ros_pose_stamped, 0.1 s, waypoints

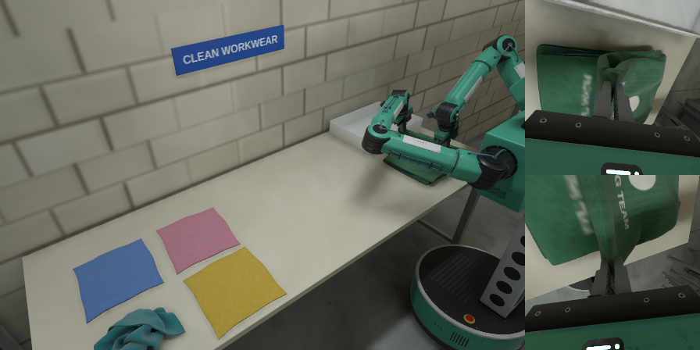R 332 38 176, -1 -38 -93, 1 -93 38, 7. L 563 40 174, -1 -40 -92, 0 -92 40, 6. Base. Camera -327 1483 1025, 69 -44 -58, -57 -82 -5
right_pose: {position: {x: 0.3318, y: 0.0380, z: 0.1757}, orientation: {x: 0.981, y: 0.003, z: -0.005, w: 0.192}}
right_gripper: {position: 0.0070}
left_pose: {position: {x: 0.5634, y: 0.0404, z: 0.1735}, orientation: {x: 0.979, y: -0.002, z: -0.002, w: 0.202}}
left_gripper: {position: 0.0057}
base: {forward: 0.0000, left: 0.0000, turn_left: 0.000}

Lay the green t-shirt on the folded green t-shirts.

right_pose: {position: {x: 0.3295, y: 0.0815, z: 0.1319}, orientation: {x: 0.983, y: 0.003, z: -0.003, w: 0.182}}
right_gripper: {position: 0.0047}
left_pose: {position: {x: 0.5634, y: 0.0835, z: 0.1307}, orientation: {x: 0.981, y: -0.003, z: -0.003, w: 0.193}}
left_gripper: {position: 0.0046}
base: {forward: 0.0000, left: -0.0006, turn_left: 0.000}
